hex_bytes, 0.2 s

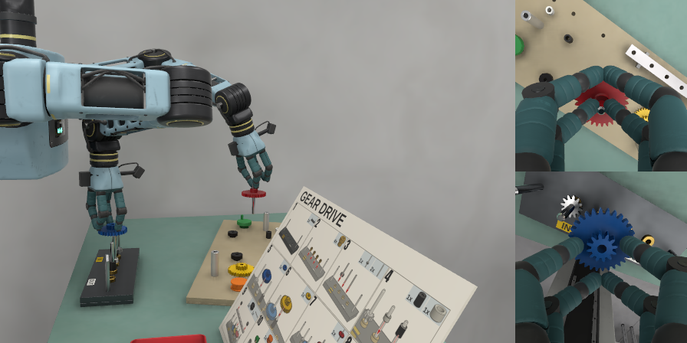R -332 298 942, 0 100 0, 63 0 -77, 31, tips 18 -23 131, 19 24 131, -19 7 127, -19 -6 127. L 11 218 1107, 32 93 19, 51 0 -86, 0, tips 19 8 129, 19 -4 128, -19 -9 131, -19 10 130. Base. Camera 424, 1 17 98, 100 -3 0

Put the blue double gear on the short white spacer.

81880E8597DE831739DB4800800800800800800800800800800800800800800800800800800FFF80085D81F800784838800788834800876840800800800
